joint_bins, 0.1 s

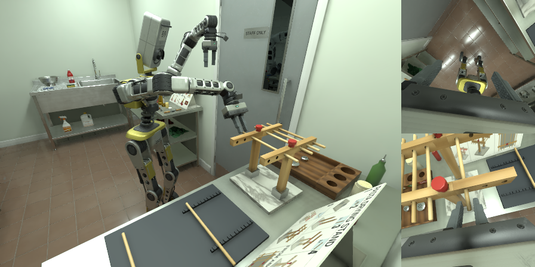R joints 107 13 -113 64 -108 77 -91, 657 -161 255, 53 -38 -76, -58 -82 0, 23. L joints 157 22 -126 79 -32 103 -137, 380 136 501, 0 0 -100, 0 -100 0, 110. Torso joints 480. Base. Camera 783 -926 602, -36 83 -44, 92 40 0

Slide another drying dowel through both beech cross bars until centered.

132 129 129 135 130 133 131 52 128 128 128 128 128 128 128 255 128 128 128 128
